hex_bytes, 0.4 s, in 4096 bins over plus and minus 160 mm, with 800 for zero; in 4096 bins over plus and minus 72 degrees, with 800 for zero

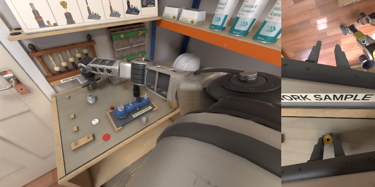R -312 452 523, -30 91 27, 68 0 74, 23. L -407 239 -138, 0 100 0, 100 0 6, 35. Base. Head -49 44. Camera 478, 0 69 72, 100 0 0

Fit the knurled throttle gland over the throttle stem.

7C282264384F7FF74DE56800800800800800800AE7800800800800800
